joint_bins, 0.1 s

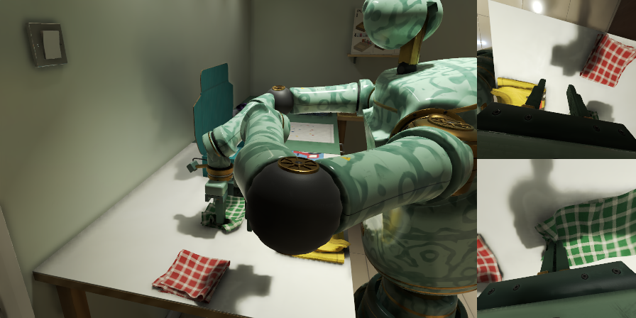R joints 102 0 -102 74 118 -92 101, 526 56 803, 1 1 -100, 1 -100 -1, 2. L joints 110 56 -93 136 -121 108 135, 383 207 895, -1 0 -100, 100 1 -1, 42. Torso joints 211. Base. Camera 284 767 1266, 24 -90 -37, -97 -26 0

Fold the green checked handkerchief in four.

129 130 129 131 128 128 129 0 128 128 128 128 128 128 128 98 128 128 128 128
